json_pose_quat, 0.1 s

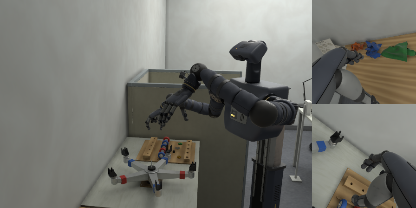R 314 -572 999, 0 1 -100, 82 -57 0, 63, tips 15 8 124, 24 86 126, 6 86 126, -10 40 66, -22 39 60. L 546 95 1280, 0 0 -100, -100 0 0, 96, tips 15 12 123, 21 -106 124, 4 -106 125, -13 -107 122, -28 -104 102. Base. Camera 1134 1150 1672, -42 -87 -26, -90 43 0
{"right": {"position": [0.314, -0.572, 0.999], "rotation": [0.002, -0.885, -0.465, -0.003], "gripper": 0.063, "thumb": [0.015, 0.008, 0.124], "index": [0.024, 0.086, 0.126], "middle": [0.006, 0.086, 0.126], "ring": [-0.010, 0.040, 0.066], "little": [-0.022, 0.039, 0.060]}, "left": {"position": [0.546, 0.095, 1.280], "rotation": [0.000, 0.707, -0.707, 0.000], "gripper": 0.096, "thumb": [0.015, 0.012, 0.123], "index": [0.021, -0.106, 0.124], "middle": [0.004, -0.106, 0.125], "ring": [-0.013, -0.107, 0.122], "little": [-0.028, -0.104, 0.102]}, "base": [0.000, 0.000, 0.000]}

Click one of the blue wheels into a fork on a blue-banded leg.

{"right": {"position": [0.280, -0.624, 0.979], "rotation": [-0.001, -0.886, -0.464, -0.001], "ring": [-0.010, 0.040, 0.065], "little": [-0.021, 0.039, 0.060]}, "left": {"position": [0.546, 0.096, 1.280]}}
